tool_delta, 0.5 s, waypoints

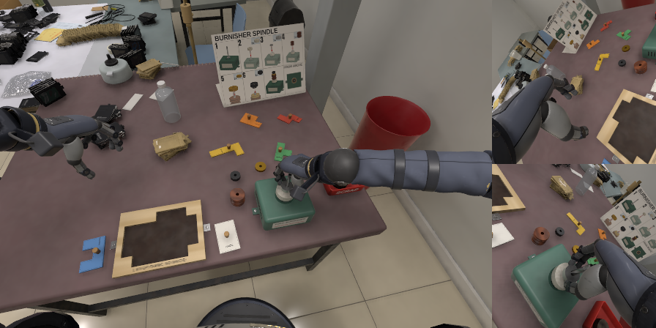R 119 569 345, 0 100 0, -61 0 79, 27, tips 15 27 124, 23 69 125, 6 70 125, -10 42 56, -22 42 51. L -309 390 304, 1 100 0, -32 0 -95, 64, tips 15 -7 125, 24 -86 126, 6 -86 125, -10 -40 66, -22 -39 60. Base. Head 2 53. Camera 712, 0 80 60, 100 0 0

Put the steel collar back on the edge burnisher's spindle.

R500500512500500500485t500511497i499494499m501494498r500500500l500500500 L500500500500500500501t500500500i500499500m500499500r500500500l500499500 B500500500 E500499
